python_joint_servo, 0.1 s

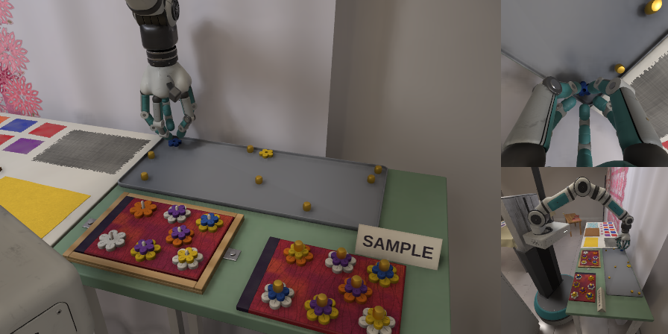R joints -32 57 73 0 50 -64, 615 345 42, 0 0 -100, -11 99 0, 27, tips 0 -22 146, 21 -7 146, 13 17 147, -12 17 146, -21 -7 146. Torso joints 696. Base. Camera 65 -366 491, 63 56 -53, 65 -76 -3
arm.servo_j([-0.555, 0.989, 1.278, -0.002, 0.873, -1.120])
arm.gripper.move(0.027)
arm.move_thumb(0.000, -0.022, 0.146)
arm.move_index(0.021, -0.007, 0.146)
arm.move_middle(0.013, 0.017, 0.147)
arm.move_ring(-0.012, 0.017, 0.146)
arm.move_little(-0.021, -0.007, 0.146)
torso.move(0.696)
base.move(0.000, 0.000, 0.000)

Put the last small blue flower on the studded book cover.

arm.servo_j([-0.549, 0.992, 1.285, 0.019, 0.855, -1.141])
arm.move_middle(0.013, 0.018, 0.147)
